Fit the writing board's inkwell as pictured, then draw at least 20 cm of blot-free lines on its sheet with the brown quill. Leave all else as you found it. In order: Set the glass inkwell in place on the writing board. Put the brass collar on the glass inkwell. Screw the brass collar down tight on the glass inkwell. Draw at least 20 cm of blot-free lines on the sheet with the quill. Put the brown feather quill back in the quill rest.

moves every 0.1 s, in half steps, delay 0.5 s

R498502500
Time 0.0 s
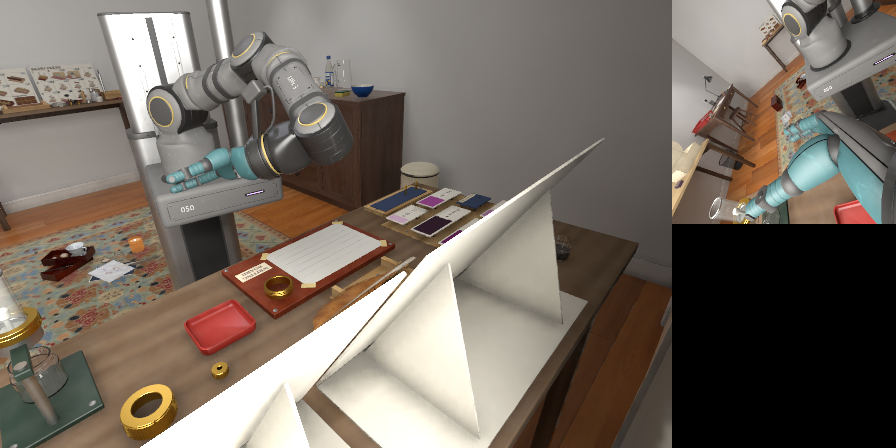C526 R443540370414515452459535584081t513490603i518589604m503590605e464509439

hold
R500502498496500500500
R500504498490500499500
R502504498484502500500
R504504500476502500500e496488502
R504506500468504499500
R506506499460504498500e494482505
R508508499452504499500e494480505
R512510499443506496500e495480507
R516512500437508494500e493480507
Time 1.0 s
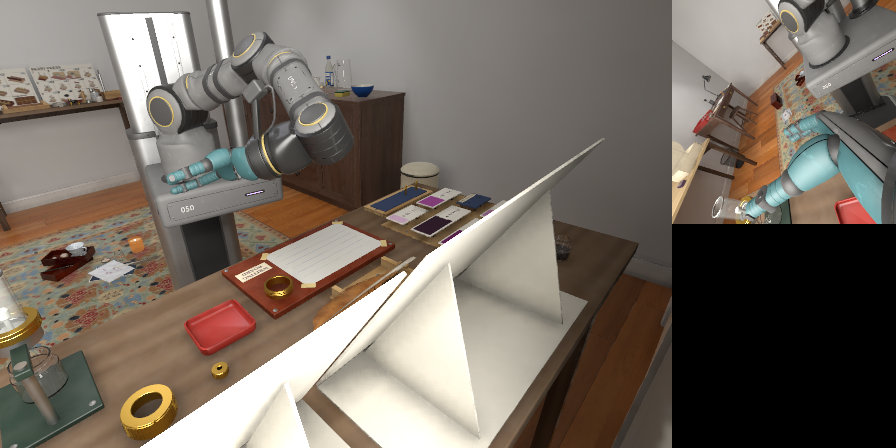C526 R443540370414512451459540582081t513490603i518589604m503590605e464509439

R518514502431508491500e495478509
R522518504424510487500e493476511
R525520506418512482500e493474513
R531524507413514476500e491472513
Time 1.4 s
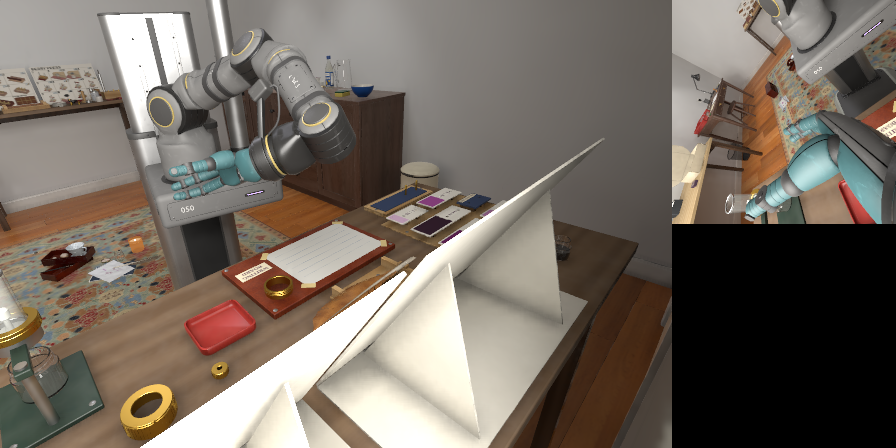C526 R444540370413501451461558571081t513490603i518589604m503590605e463507440

R535526509411514473500e491470515
R541530510408518467500e489470515
R547534511406520461500e489470515
R554536513405522453500e487468515
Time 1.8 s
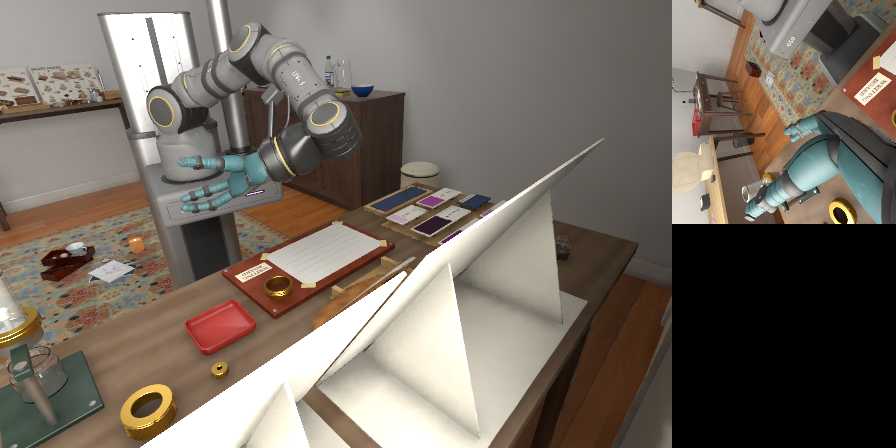C526 R447542371410488458468584545081t513490603i518589604m503590605e463504441

R562538514406524447500e486468517
R568538515408528439500e486468517
R574538517411530432500e484466518
R582536518416532426500e484466518
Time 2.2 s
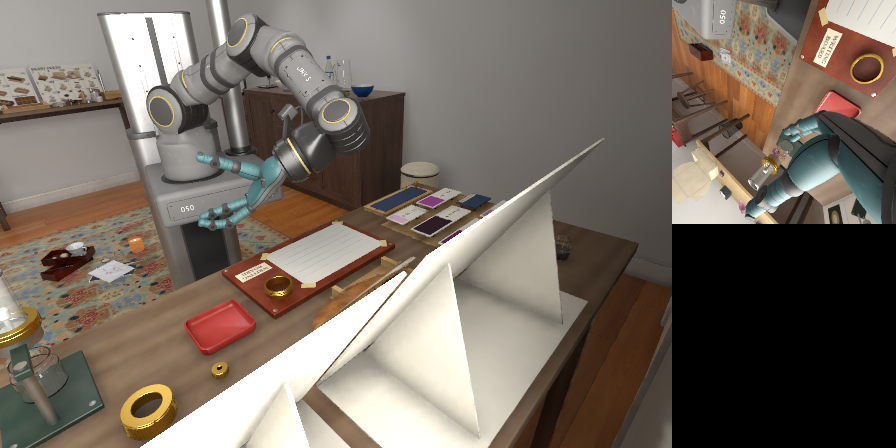C526 R453546373405485473485599499081t513490603i518589604m503590605e462500443

R589534521422534421500e482466518
R597530525427536417500e482468518
R601524528433538414500e482468518
R603518530441538411500e482470518
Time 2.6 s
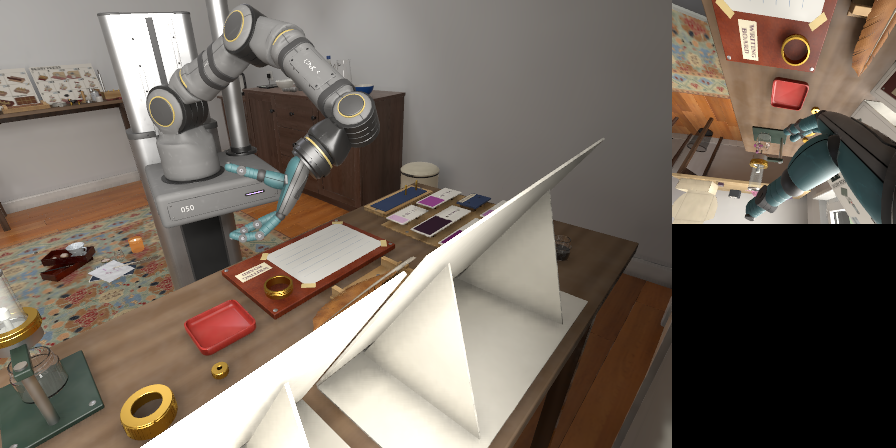C526 R463552376401505490509586450081t513490603i518589604m503590605e460496446

R606512532449538409500e480470518
R606506536457538408500e480470518
R604498540463538409500e479472516
R601492542471538412500e479474516
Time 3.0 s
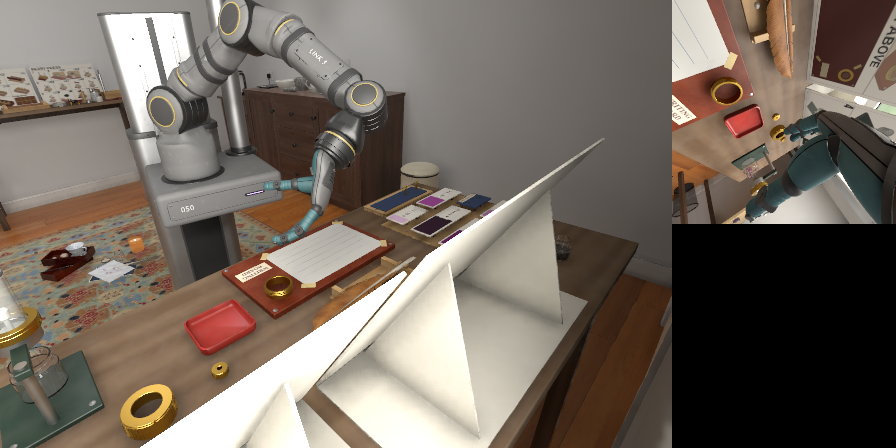C526 R478559380411545497526547416081t513490603i518589604m503590605e458492448

R595486545478536416500e481476514
R589482545484534419500e481476514
R583478546490532423500e481478514
R575478545495528428500e483480512
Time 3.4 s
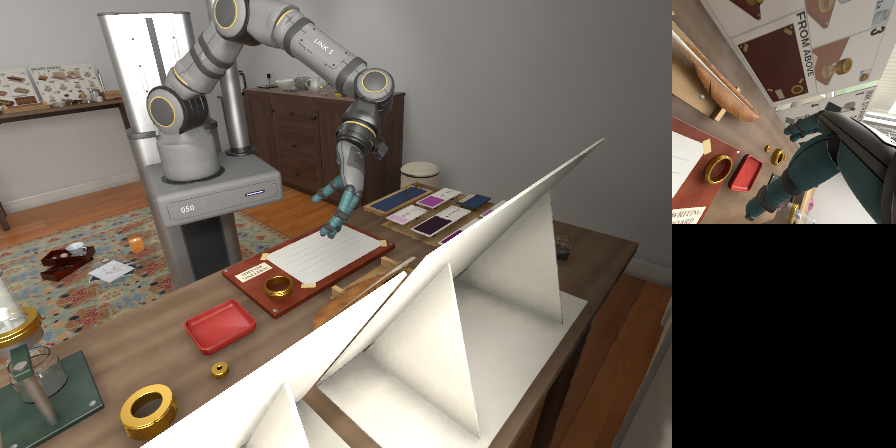C526 R497562385443582495520508402081t513490603i518589604m503590605e455488451

R567478544498526436500e483482512
R558478540500522444500e485484510
R548480535503520451500e487486507
R539482530504516459500e487488507
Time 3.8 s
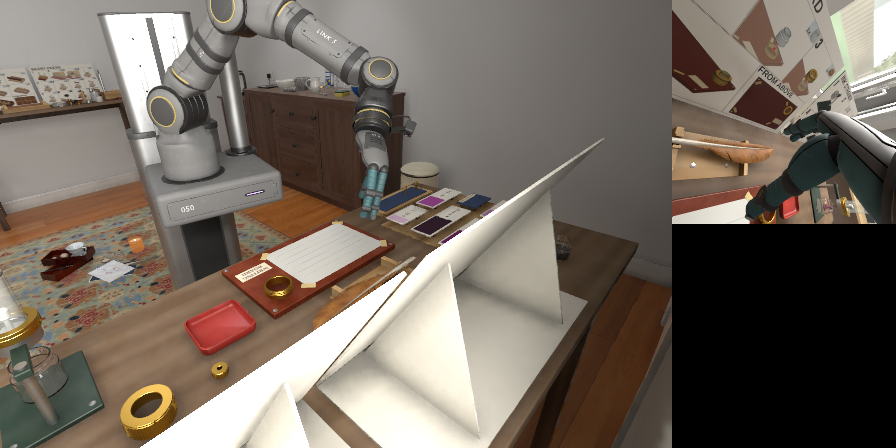C526 R514560392484598491500490400081t513490603i518589604m503590605e453485453

R531486527505512465500e488490505
R522488520503510474500
R513492513502506482500
hold
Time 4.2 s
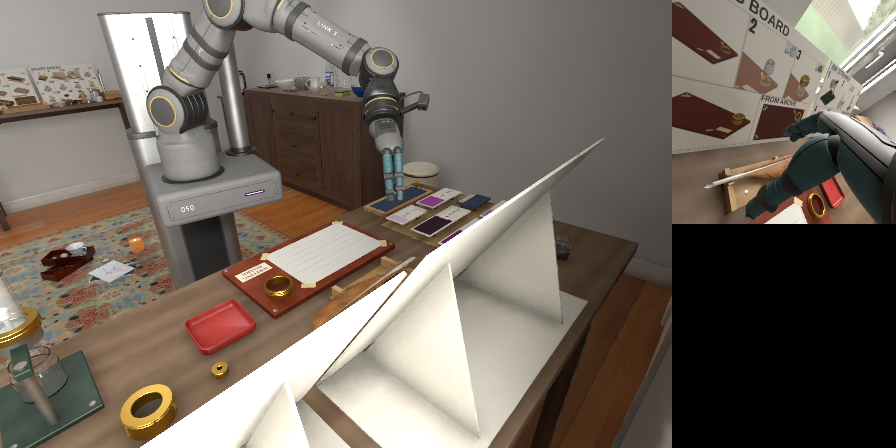C526 R526556400518598489482492402081t513490603i518589604m503590605e451483455

R502500502
R500502500
hold
hold
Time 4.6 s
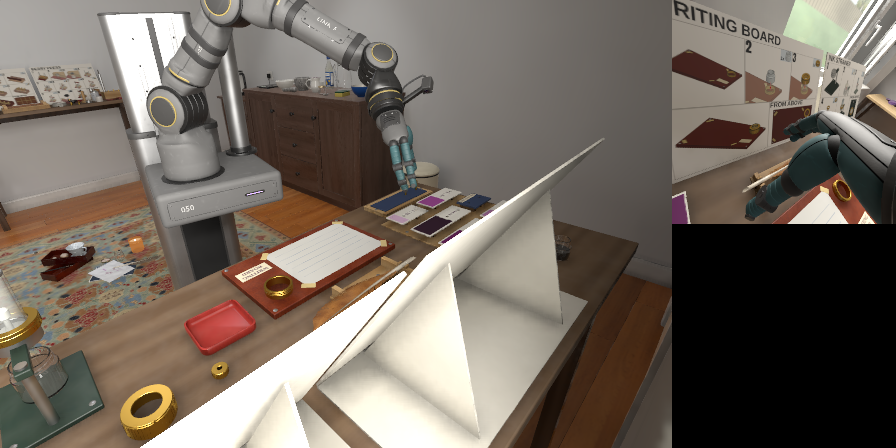C526 R532553404535593489474499403081t513490603i518589604m503590605e450481456

hold
hold
hold
R498504496
hold
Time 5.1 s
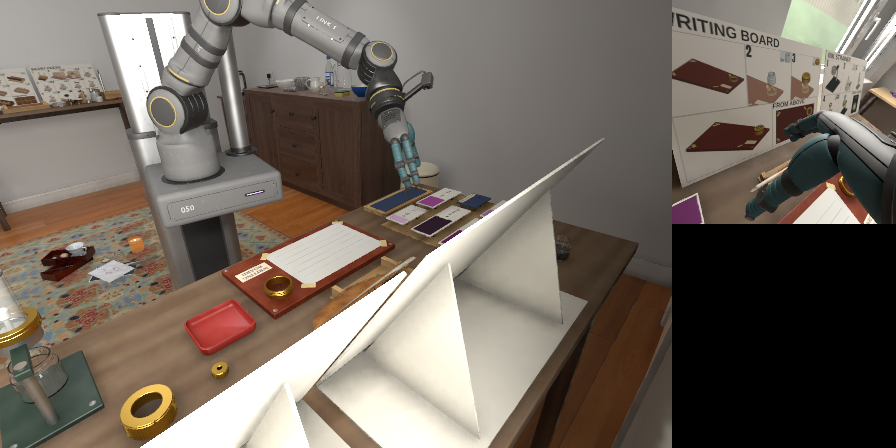C526 R533553405538592489474500403081t513490603i518589604m503590605e450481456

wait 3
B502504500
B506514500
R500504500 B512527500
B517538501
B521547501
B524553501
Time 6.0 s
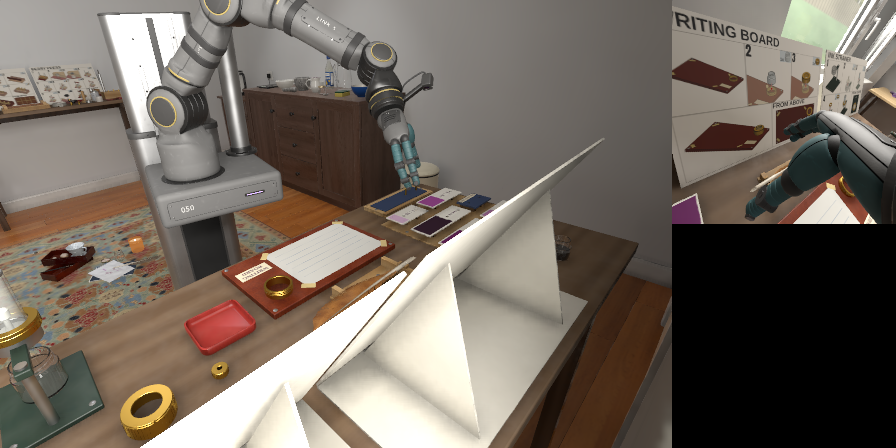C526 R533553405538592489474500403081t513490603i518589604m503590605e450481456

B525556501
B525555501
B524552500
B521545500
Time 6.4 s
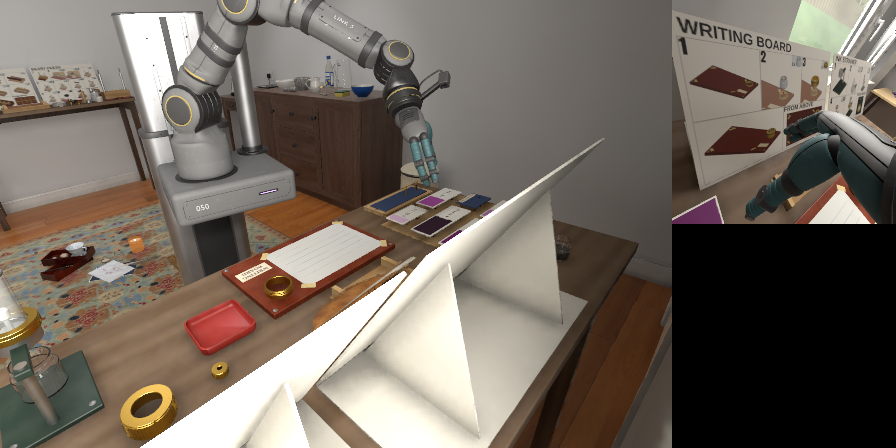C526 R546553406538592490474500403081t513490603i518589604m503590605e467481458

B516536500
B511525501
B505512500
hold
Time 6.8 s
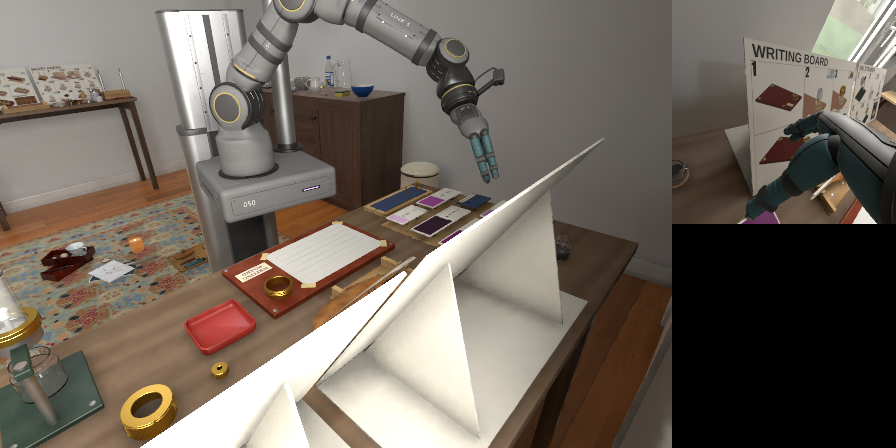C526 R573553409538592490474500403081t513490603i518589604m503590605e493481460

hold
hold
hold
hold
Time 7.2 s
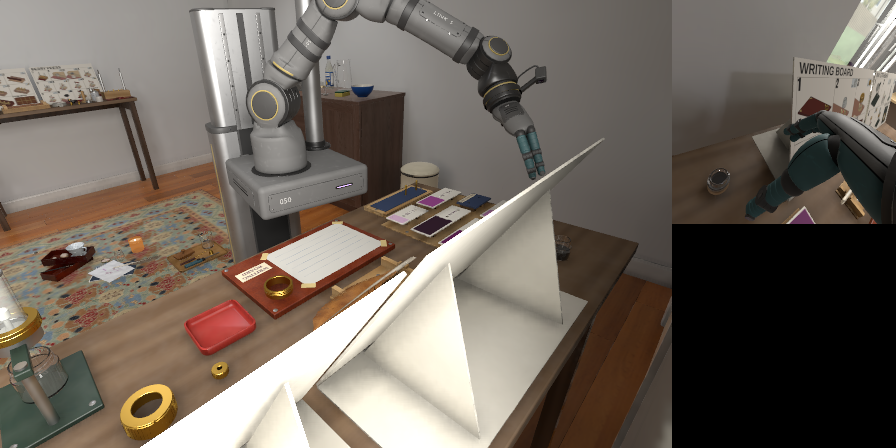C526 R588553411538592490474500403081t513490603i518589604m503590605e505481461

hold
R508518495t500501500i500499500m500499500
R521540490t500506501i500494501m500493500
R540572482t500511501i500489501m500488500
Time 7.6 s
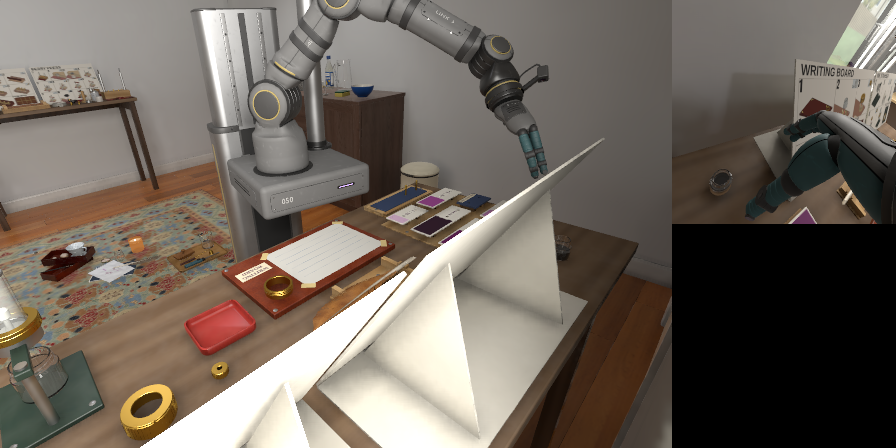C526 R588553411538592490474500403081t513490603i518589604m503590605e505481461

R558598476500502500500t500508501i500493501m500488500
R566616471t500506500i500495500m500495500
R568620471t500501500i500499500m500501500
R556602474500502498500t500512501i500492501m500497500
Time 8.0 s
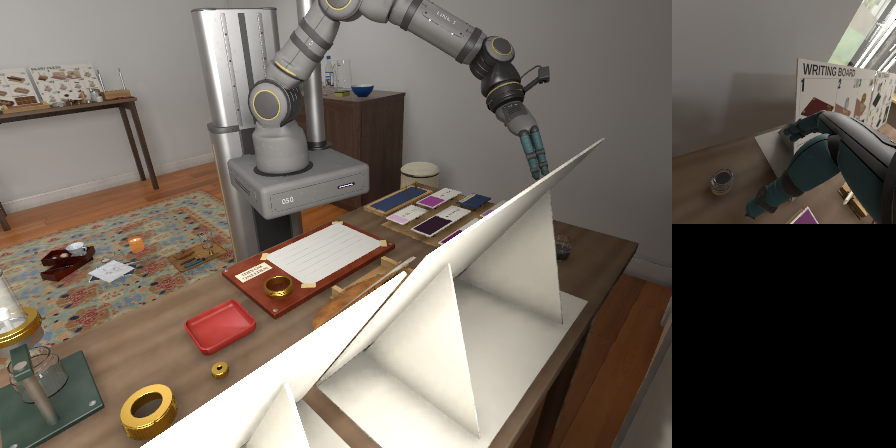C526 R589555410538592490474500403081t513492604i518586605m503588605e507483461

R540576482t500502500i500499500m500498500
R523546490t500510500i500495500m500496500
Rt501523497i500486499m500492499
Rt500501500i500500499m500499500
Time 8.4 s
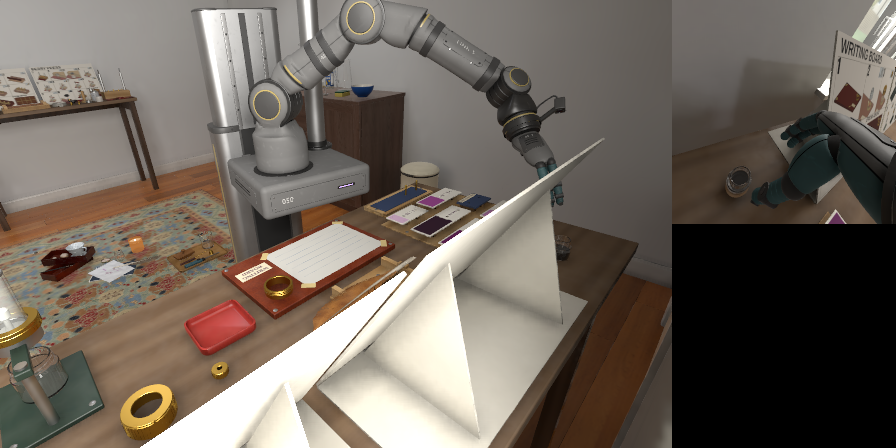C526 R599572406537592489473500404065t513501605i518578606m503578605e518497458

Rt500490499i500506499m500503500
R500502498t499484500i500509500
Rt500491500m500502500
hold
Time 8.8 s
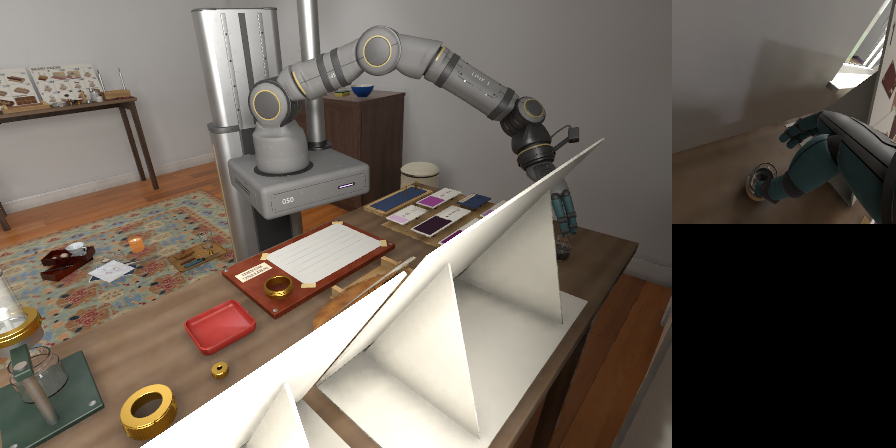C526 R604581404537592489473500404046t513513605i518570606m503573605e523508456

R498508498t500504500i500495500m500495500
R500518498i500496500
R500530498502500500500i500496500
R500538500t500510500i500494500m500497500
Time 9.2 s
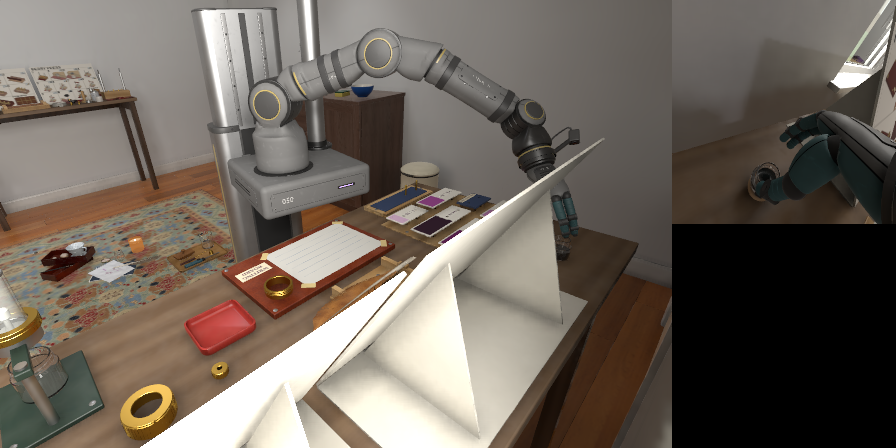C526 R605581404538592489473500404060t513503605i518576605m503576605e523508456

R498540498t500501500i500499500m500499500
R498538500
R500528500m500501500
R500518500
hold
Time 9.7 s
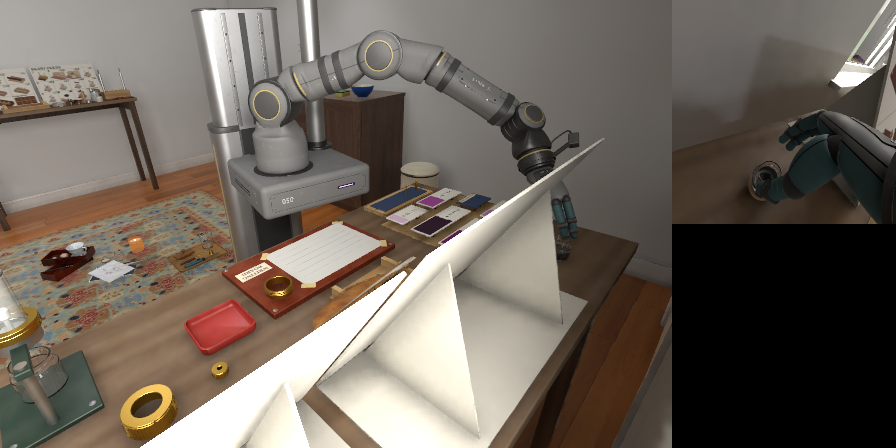C526 R605584404538592489473500404051t513508605i518571606m503571605e524511456

hold
hold
Rt500503500i500498500m500497500
Rt500505500i500495500m500495500
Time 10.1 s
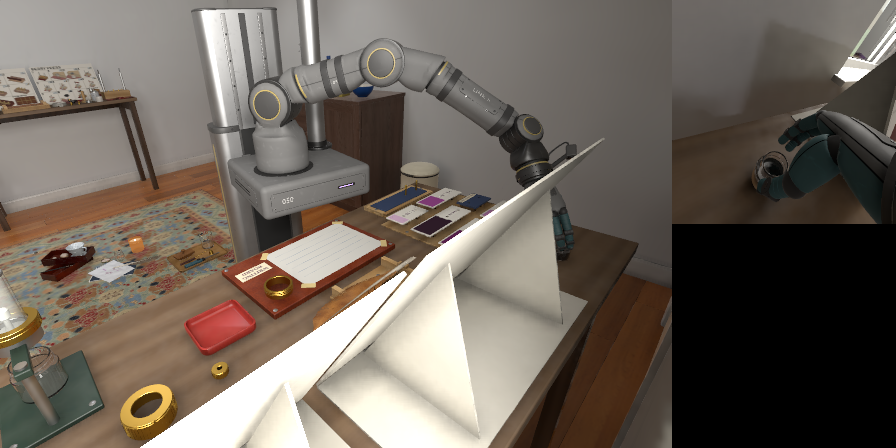C526 R605590404538592490473501404049t513509605i518570606m504570605e525514456

Rt500505500m500495500
Rt500504500i500495500m500495500
Rt500504500i500495500m500495500
Rt500504500i500495500m500495500
Rt500504500i500494500m500495500
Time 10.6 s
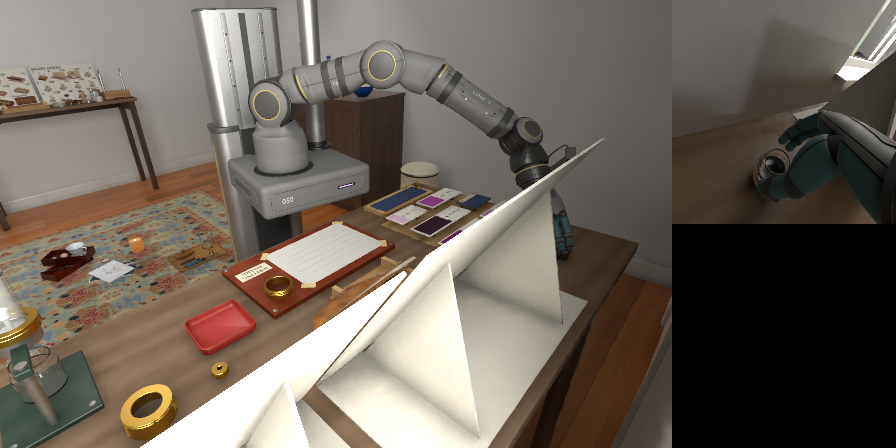C526 R605590404538592490473501404045t513510605i518569606m504568605e525514456

Rt500504500i500494500m500495500
Rt500504500i500494500m500495500
Rt500501500i500499500m500499500
Rt500507499i500496499m500498499
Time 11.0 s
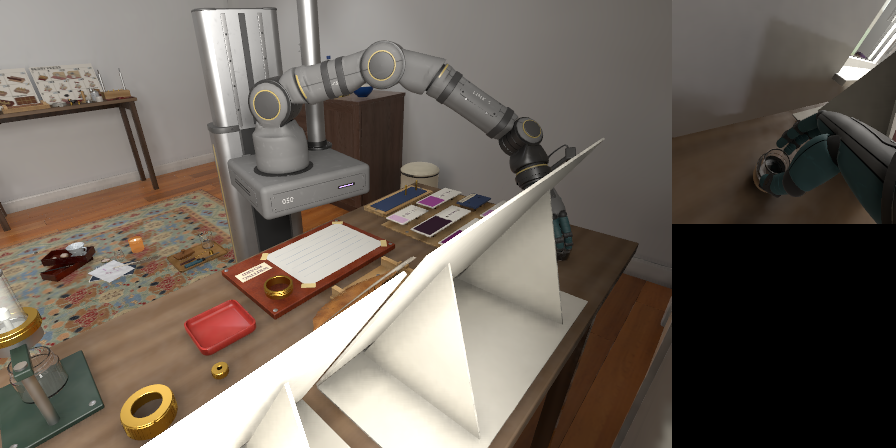C526 R605590404538592490473501404034t513515605i518562606m504562605e525514456

Rt501513497i500493498m500497499
R498500498t501518496i500489497m500495498
R498488498t501516496
R498470498t501517496i499488497m500492498
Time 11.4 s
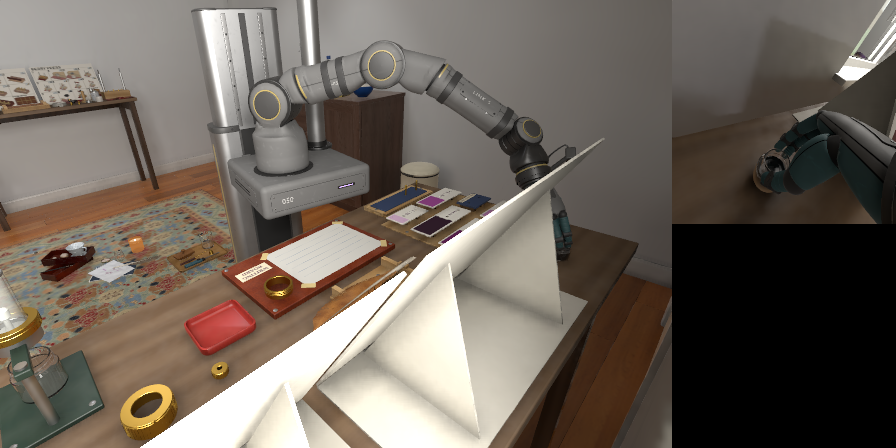C526 R605590404538592490473500404029t513517605i518558606m504558606e525514456

R488448501500504500500m500493498
R474432505500508500500
R453424511500512500500
R435424512500518500500
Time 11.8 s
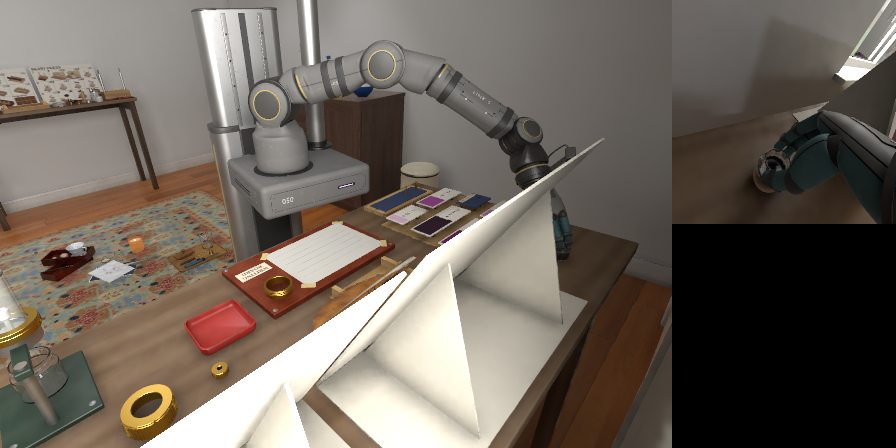C526 R605590404538592490473501404026t513519604i518557606m504558605e525513456

R423426516500522500500
R417428516500524502500
R415428516500524502500
R413430517500524502500
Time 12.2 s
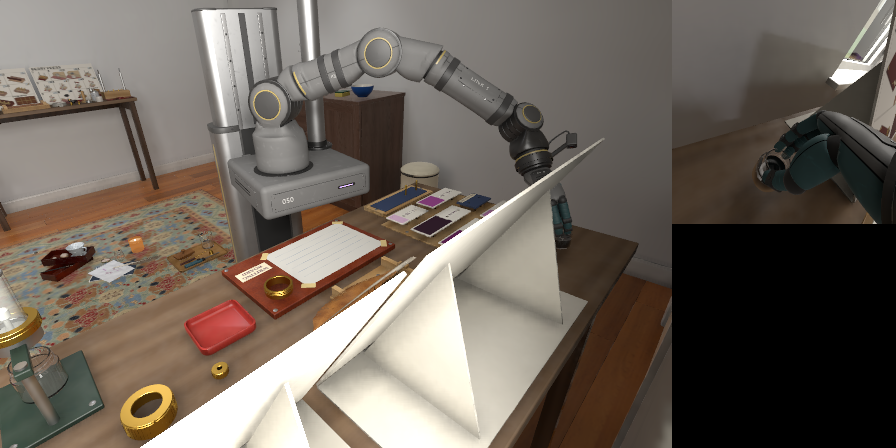C526 R602580405538592489470501405026t512519605i518557606m503558605e522505457

R413430517500524500500e435430514
R413430517500526500500
R415428516500526500500
R415430518500524502500
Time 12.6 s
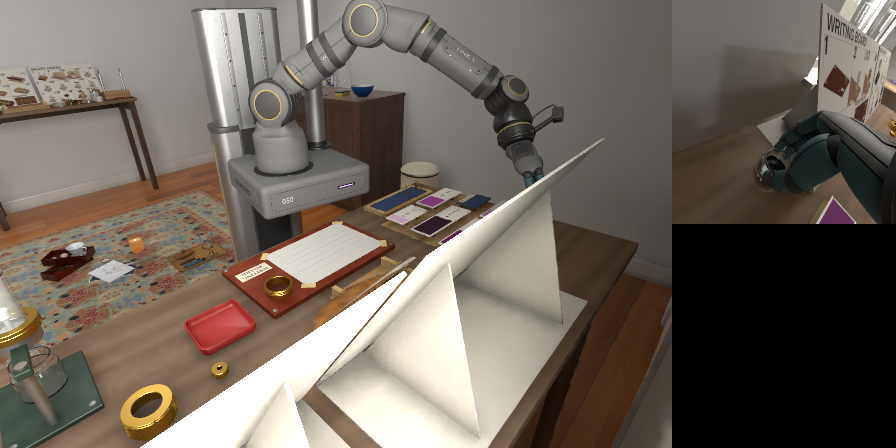C526 R589568407536592484458500409026t512519605i518557606m503558605e514491461

R419432518500524502500
R423436516500522502500
R437448510502518502500
R452462507502514500500
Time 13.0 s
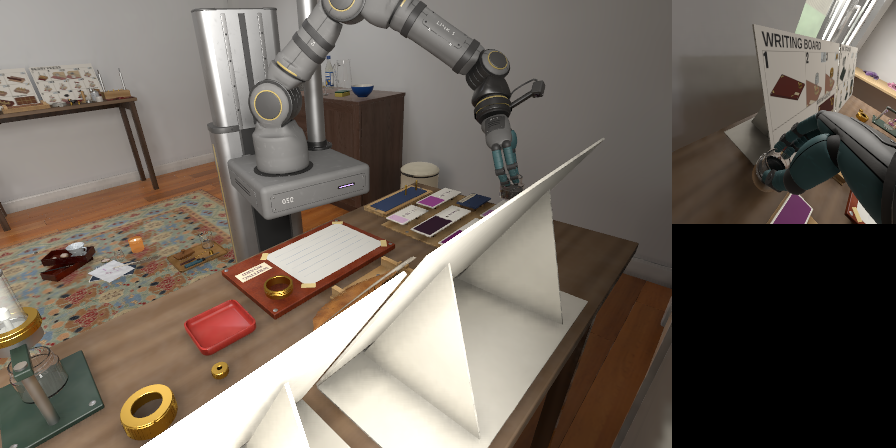C526 R575556410534592479446500416026t512519605i518557606m503558605e504480464

R472478503
R486490501500506500500
hold
hold
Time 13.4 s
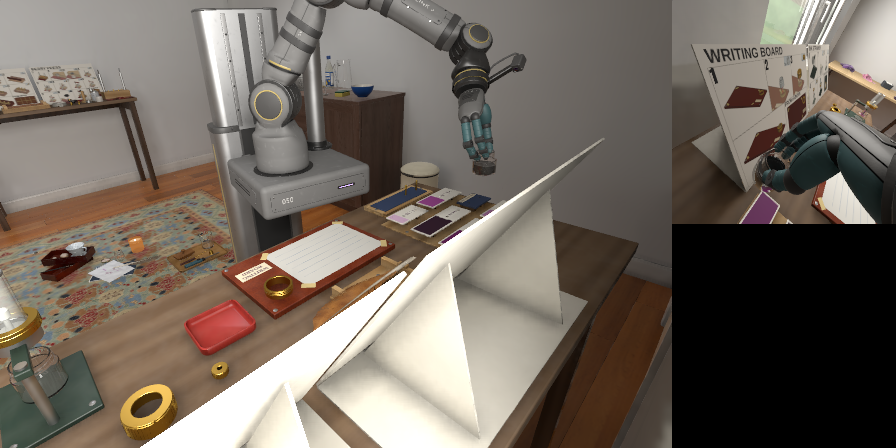C526 R563545412530592475436500423026t512519605i518557606m503558605e494473466

hold
hold
B499495500
B497486500
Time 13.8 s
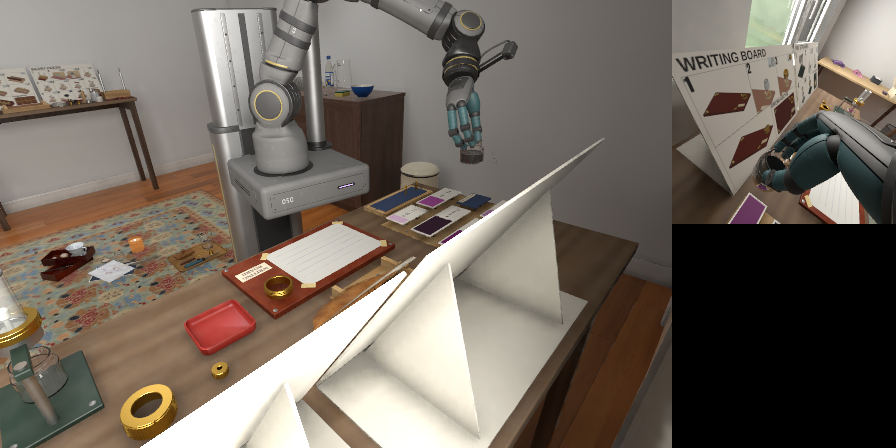C526 R559542413530592474433501426026t512519605i518557606m503558605e491472467

B495475500
B494465499
B492456499
B491449500
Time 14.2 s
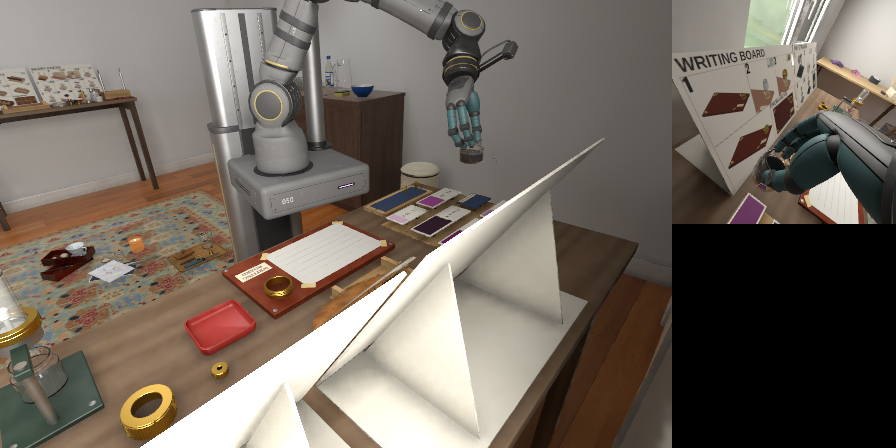C526 R559542413529592474433500426026t512519605i518557606m503558605e491472466

B489443500
B488438499
B488435499
R498502498t503517496 B488434500
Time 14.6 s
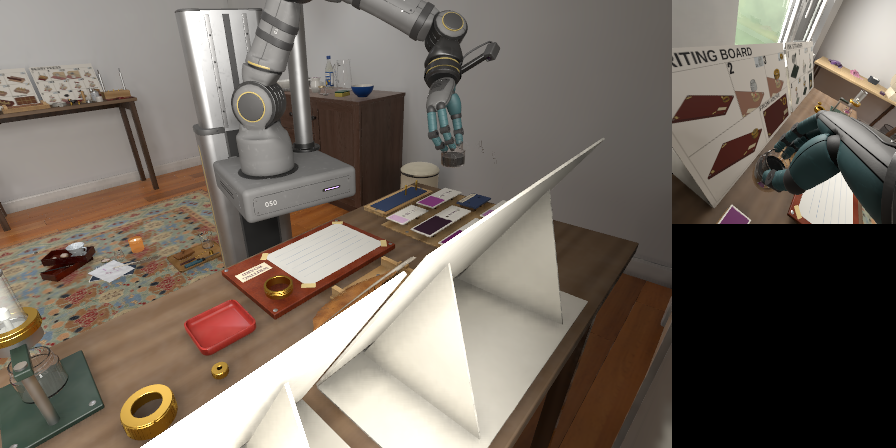C526 R545542408529592474433500426026t512519605i518557606m503558605e477472462

B488434500
B488435499
B489438499
B490444499
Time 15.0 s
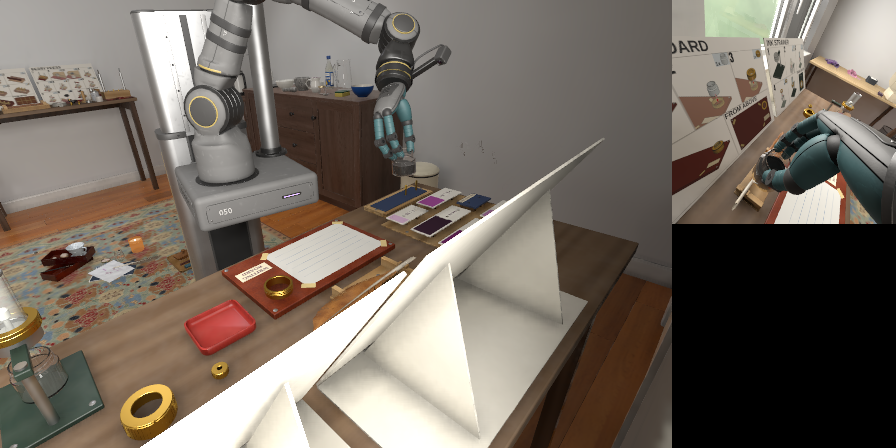C526 R520542399529592474433500426026t512519605i518557606m503558605e452472453

B491450500
B492458500
B493466500
B495476500
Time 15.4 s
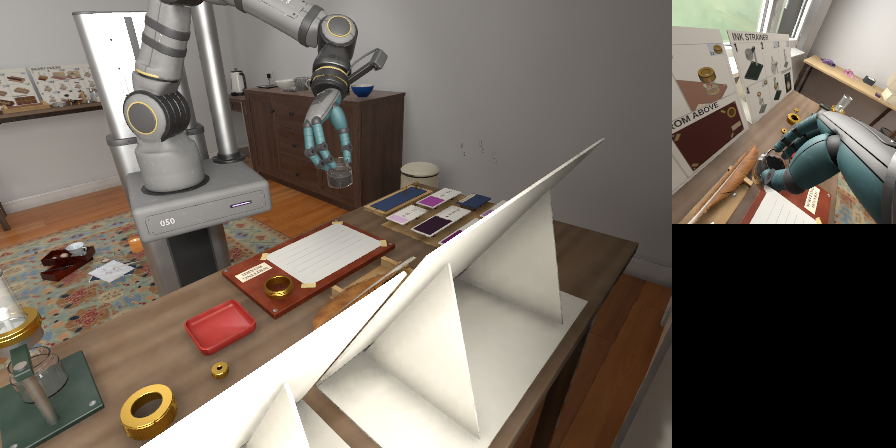C526 R492542389529592474433500426026t514519605i518557606m503557605e425472443

B498486500
Rt500517495
hold
hold
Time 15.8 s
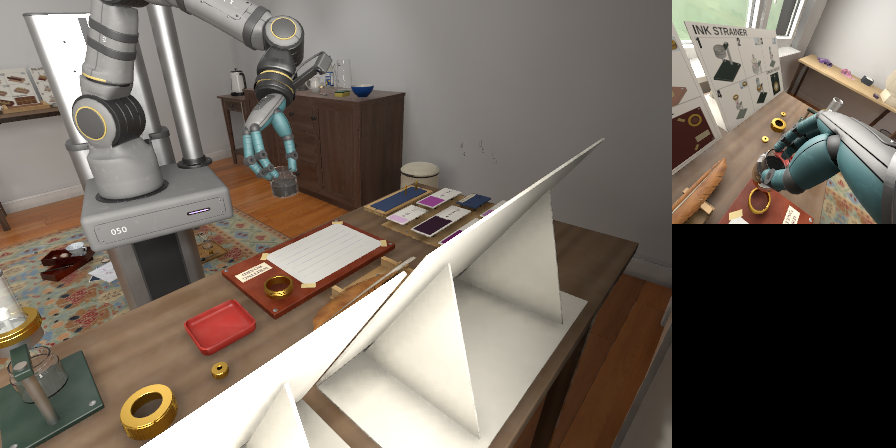C526 R474542383529592474433501426026t514519605i518557606m503557605e407472437

hold
hold
R498504498
R498512498e496508500
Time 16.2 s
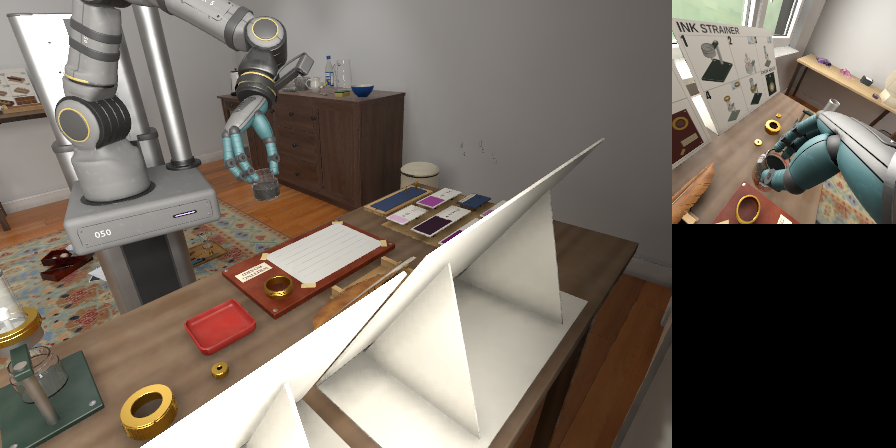C526 R471542381529592474433500426025t513519604i518557606m503557605e403472435

R498526498e496522500
R498542498e496538500
R500558498e498548500
R500564498e500554500
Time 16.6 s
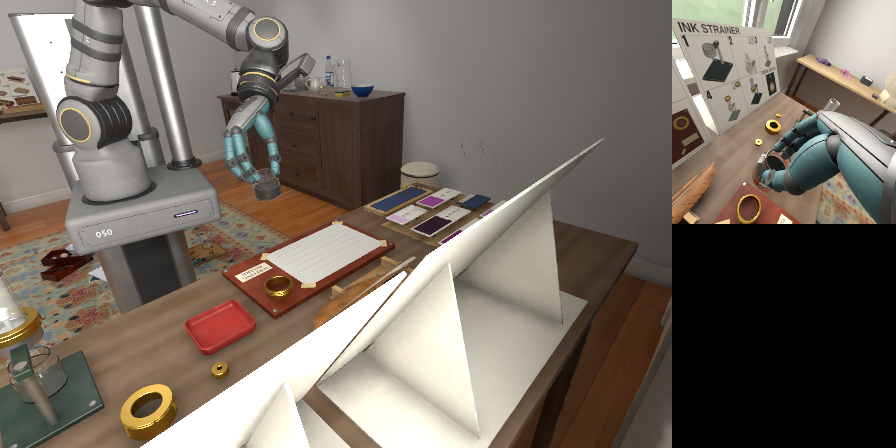C526 R471542381529592474433500426025t513519604i518557606m503557605e403472435

R500566498e500554500
R498562500e498554500
R498558500e496554500
R498556498e494554501
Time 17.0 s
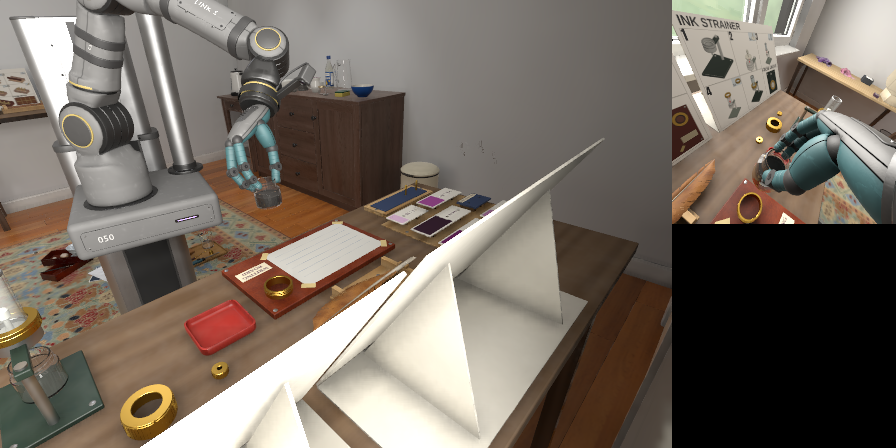C526 R471548381529592474433500426025t513519604i518557606m503557605e404477435

R498556498e494554501
R498558498e496554500
R500558498e496554502
R500558498e496554502
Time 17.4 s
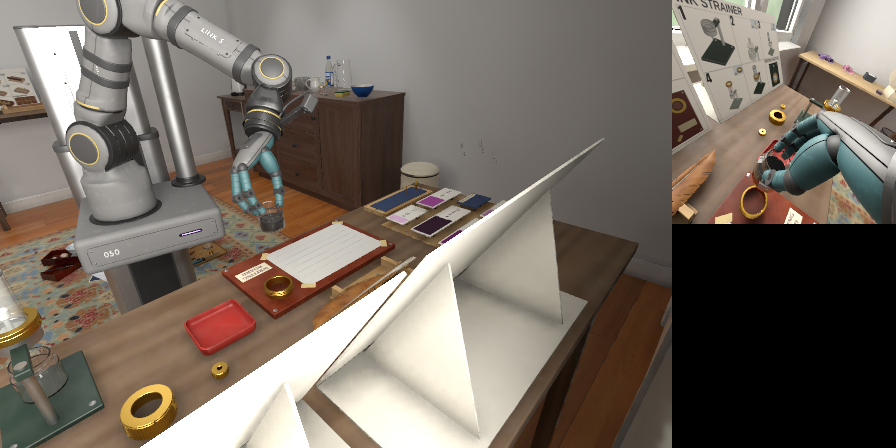C526 R471558381529592474433500426025t513519604i518557606m503557605e404486435

R500558498e496554500
R498554500e494552501
R498544500e492550501
R498528500e492536503
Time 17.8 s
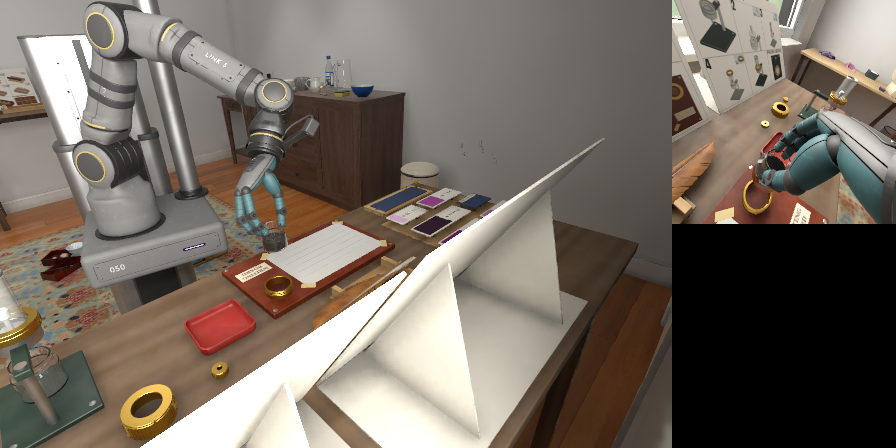C526 R471567381529592474433500426025t513519604i518557606m503557605e404495435

hold
hold
R500504498
hold
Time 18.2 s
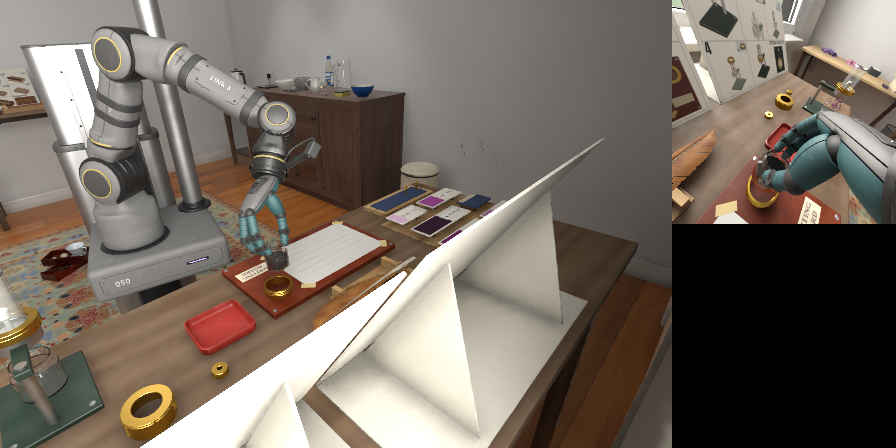C526 R471575381529592474433500426025t513519604i518557606m503557605e404504435

hold
hold
R498504498
R498508498500500502500
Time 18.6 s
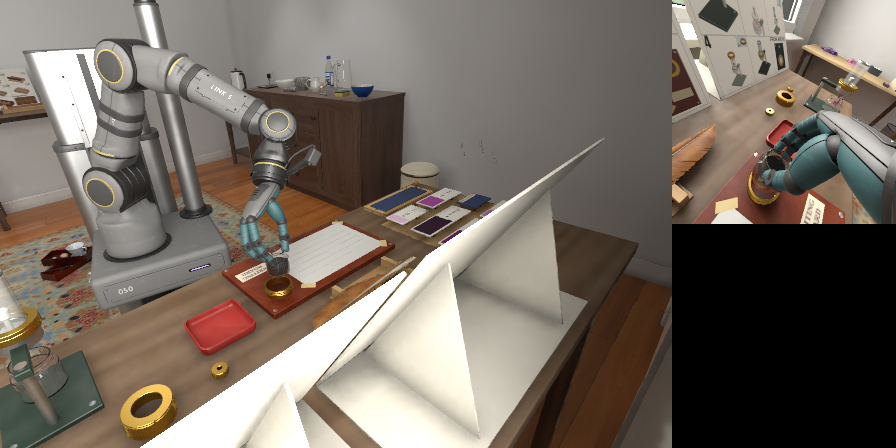C526 R471577382529592474433500426025t513519604i518557606m503557605e403507436

R498512498500500504500
R498514498502500504500
R498516498503500506500
R496516498
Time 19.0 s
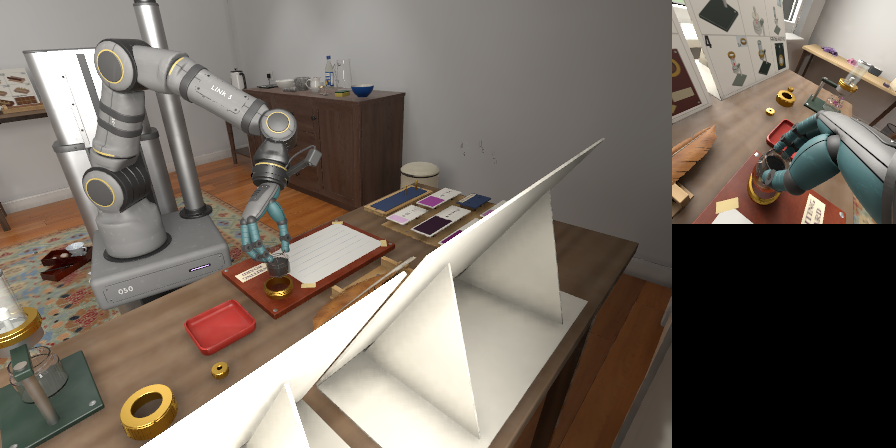C526 R471577381529592474433500426025t513519604i518557606m503557605e404507436

R496518498503500506500
R498516498
R498516498501500506500
R498516498500500504500
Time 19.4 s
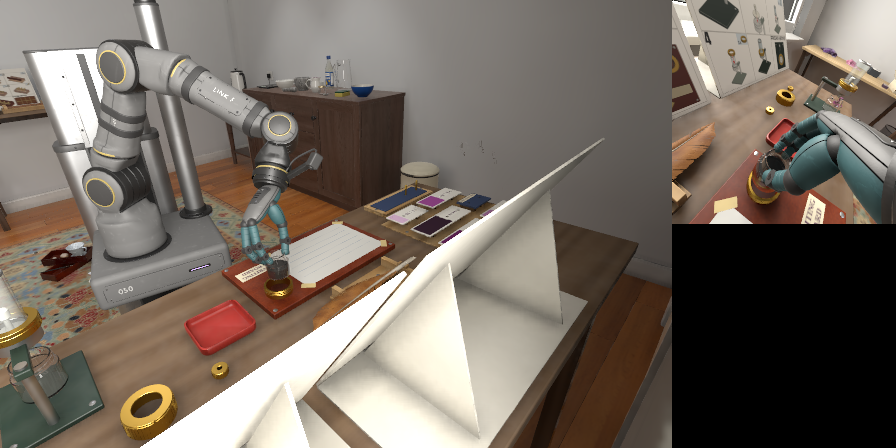C526 R471579381527593475433499426025t513519604i518557606m503557605e405508435

R498516498
R498516498
R498516498
R498518498
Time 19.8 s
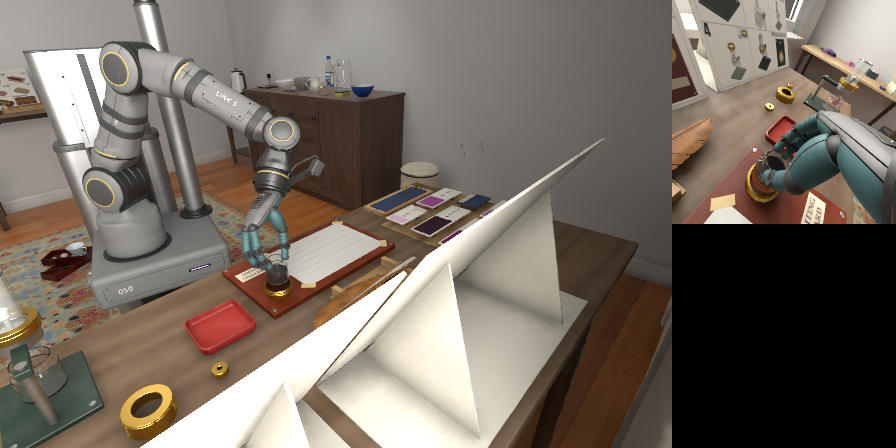C526 R471581381524594475433498426025t513519604i518557606m503557605e406508435

R500518498
R500516498
R500516498
R498516498
